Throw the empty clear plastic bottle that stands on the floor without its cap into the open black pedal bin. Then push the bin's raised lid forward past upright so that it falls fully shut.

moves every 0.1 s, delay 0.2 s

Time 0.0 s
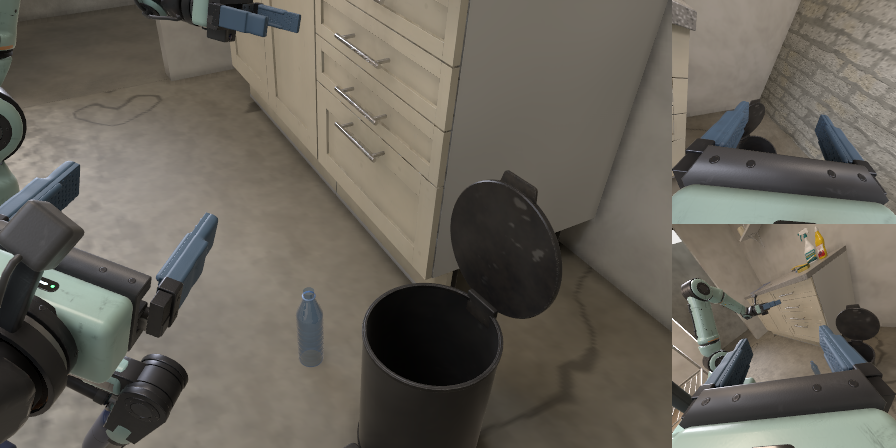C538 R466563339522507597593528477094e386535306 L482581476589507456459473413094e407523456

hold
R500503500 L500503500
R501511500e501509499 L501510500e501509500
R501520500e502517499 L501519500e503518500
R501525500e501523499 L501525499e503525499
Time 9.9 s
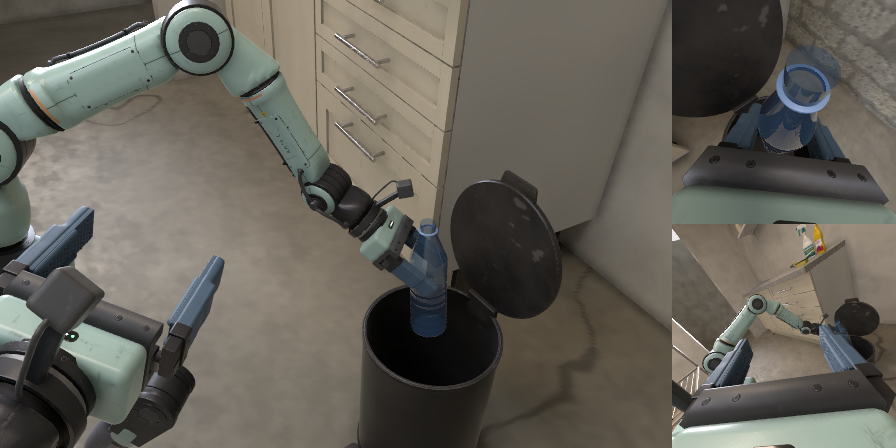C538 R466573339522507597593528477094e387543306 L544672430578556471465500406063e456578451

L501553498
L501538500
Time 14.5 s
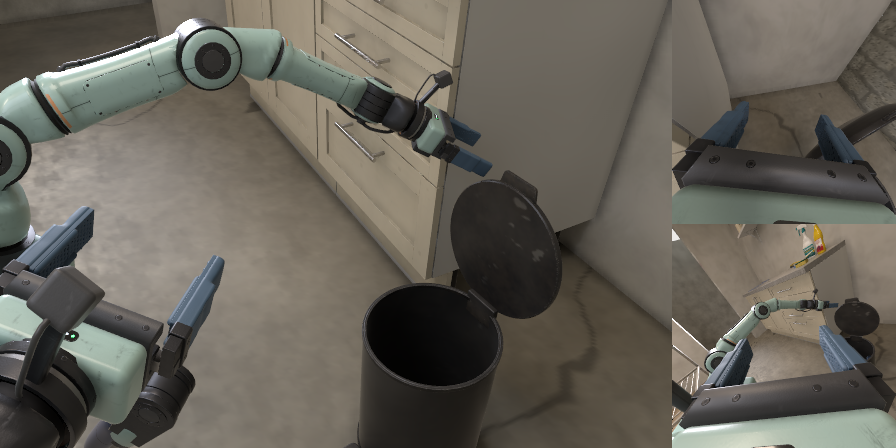C538 R466573339522507597593528477094e387543306 L570646487588547500500500400094e454588464

L485509481e496479497
L476508476e496468491
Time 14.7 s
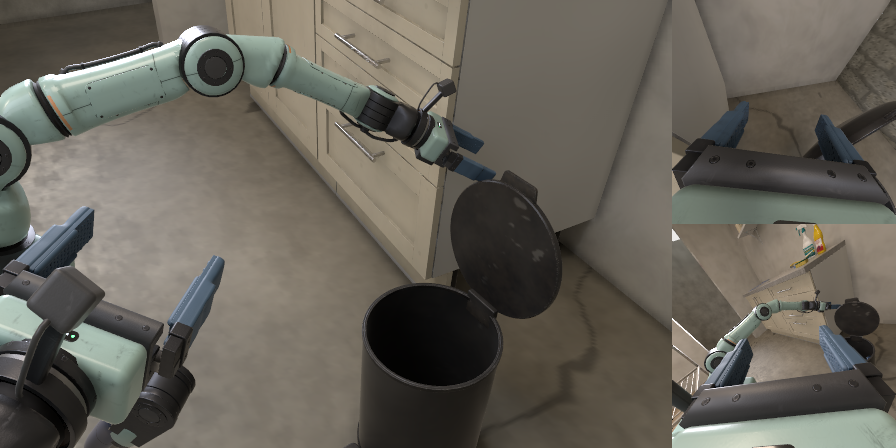C538 R466573339522507597593528477094e387543306 L571649484588547500500501400094e455590463

L470509473e497464483
L467510473
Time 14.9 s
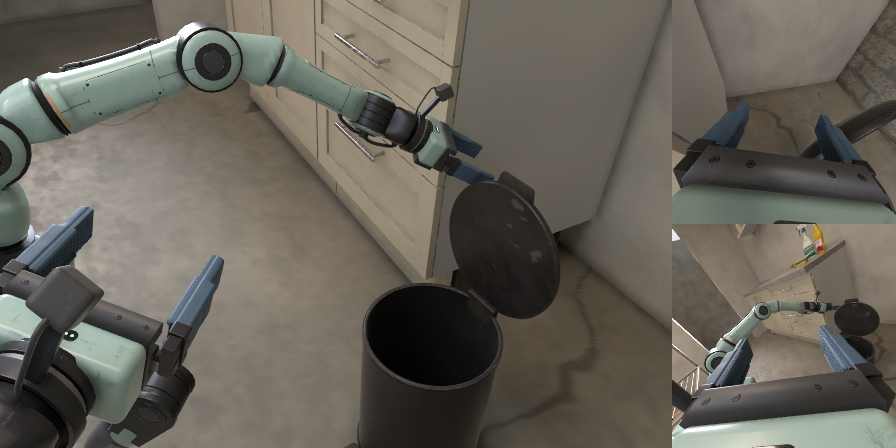C538 R465573339522507597593528477094e387543306 L569649482588547500500500400093e454587464

L465504478
L470501484
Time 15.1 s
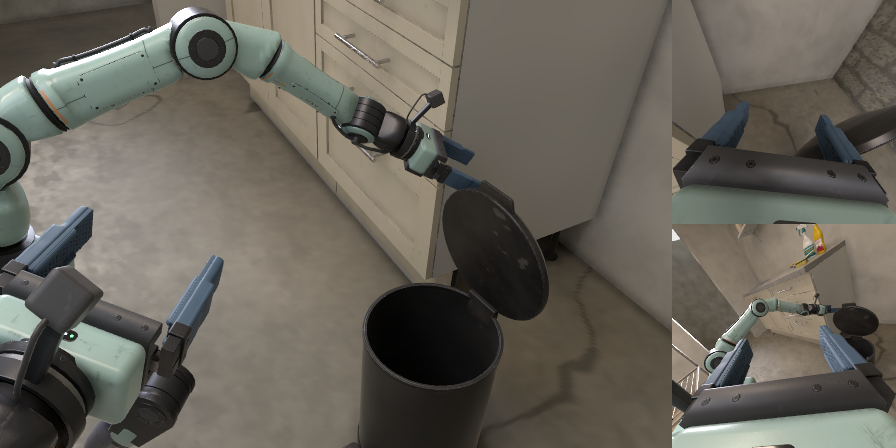C538 R466573339522507597593528477094e387543306 L564651477588547499499499400094e453581462

L481501490
hold
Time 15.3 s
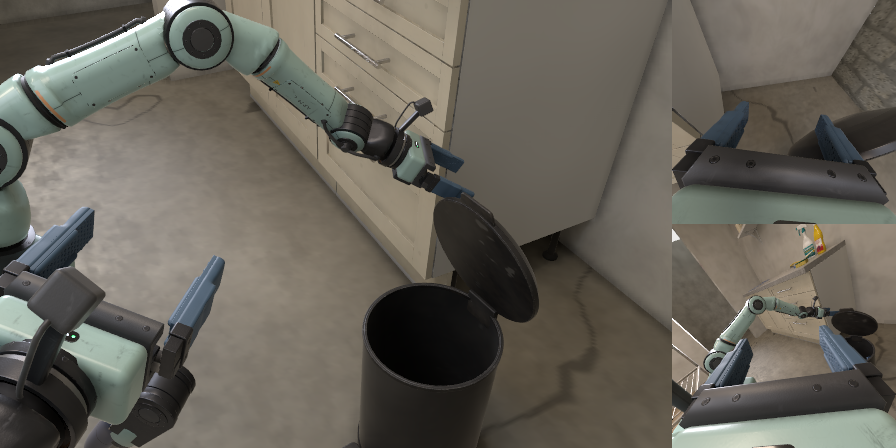C538 R466573339522507597593528477094e387543306 L559652474588547500500500400094e452575458

hold
hold
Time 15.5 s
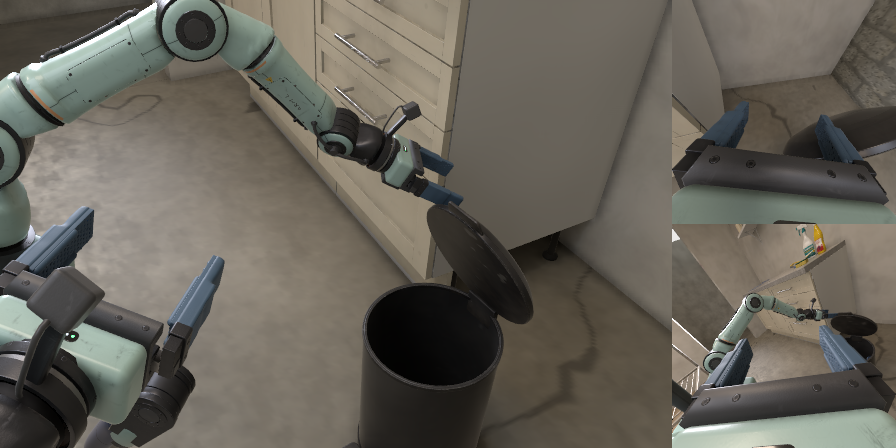C538 R466573339522507597593528477094e387543306 L554652471588547500500500400094e452572456

hold
hold
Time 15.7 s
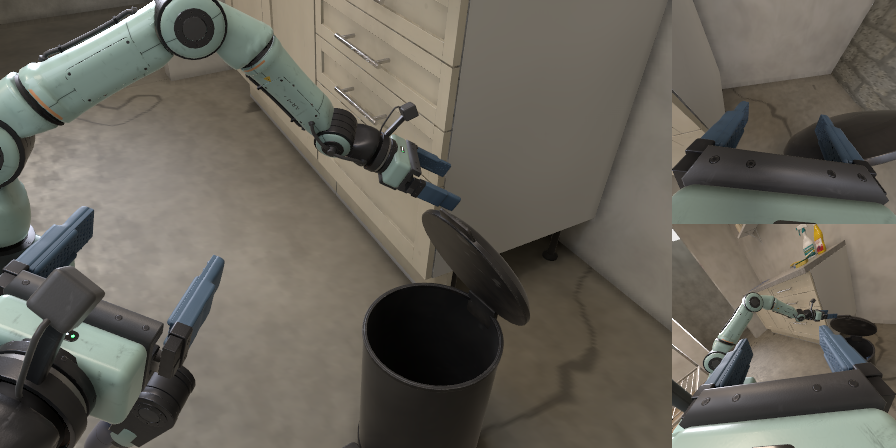C538 R466573339522507597593528477094e387543306 L554652471588547500500501400094e451571456

hold
L489489500499500500500
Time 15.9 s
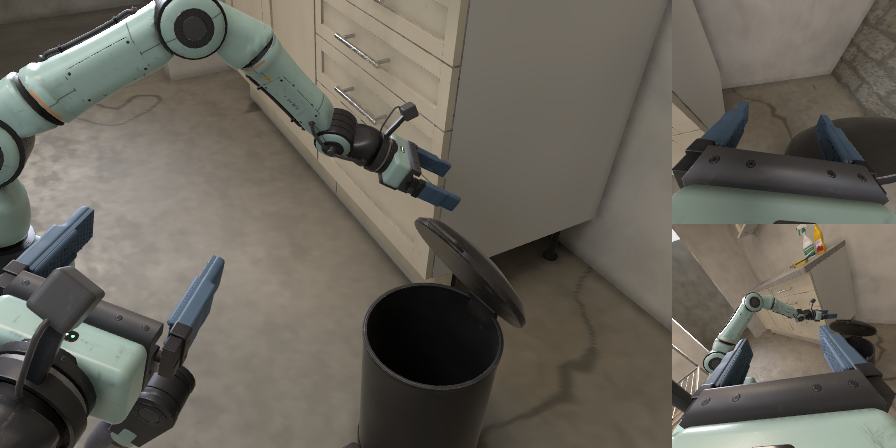C538 R466573339522507597593528477094e387543306 L554652471588547500500501400094e451571456

L477478500
L465466500499500499500
